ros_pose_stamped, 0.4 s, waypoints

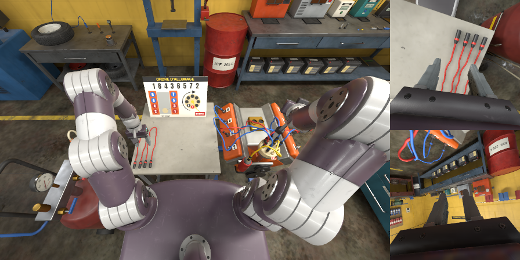R 444 -428 1271, 73 -45 -51, 53 85 0, 32. L 385 284 1032, -14 -4 -99, -11 99 -3, 56. Base. Head 0 57. Camera 12 0 1748, 54 0 -84, 0 -100 0
right_pose: {position: {x: 0.4443, y: -0.4277, z: 1.2712}, orientation: {x: 0.239, y: 0.836, z: -0.135, w: 0.476}}
right_gripper: {position: 0.0317}
left_pose: {position: {x: 0.3848, y: 0.2843, z: 1.0321}, orientation: {x: 0.056, y: -0.996, z: 0.017, w: 0.073}}
left_gripper: {position: 0.0564}
base: {forward: 0.0000, left: 0.0000, turn_left: 0.000}
head: {pan: 0.001, tilt: 0.999}

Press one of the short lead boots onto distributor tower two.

right_pose: {position: {x: 0.4444, y: -0.4278, z: 1.2711}, orientation: {x: 0.240, y: 0.836, z: -0.135, w: 0.476}}
left_pose: {position: {x: 0.3613, y: 0.2756, z: 0.9293}, orientation: {x: 0.004, y: -0.975, z: 0.002, w: 0.220}}
base: {forward: 0.0000, left: 0.0002, turn_left: 0.000}
